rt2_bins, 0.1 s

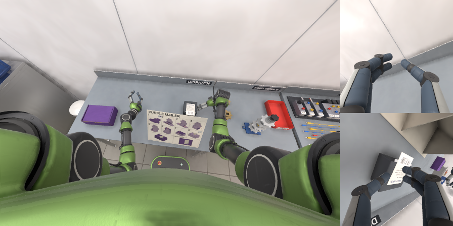R 572 -219 120, -9 65 -75, -46 65 61, 26, tips 0 -22 145, 12 21 146, -12 21 147. L 603 306 237, 97 19 12, 22 -76 -61, 18, tips 0 18 145, 12 -17 146, -12 -16 146. Base. Camera 96 3 962, 44 3 -90, 7 -100 0

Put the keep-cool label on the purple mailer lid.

0 121 127 127 150 140 113 202 128 128 128 128 128 128 128 128 128 128 128 128 128 128 128 219 128 128 128 128 128 128 128 128 128 128 128 128
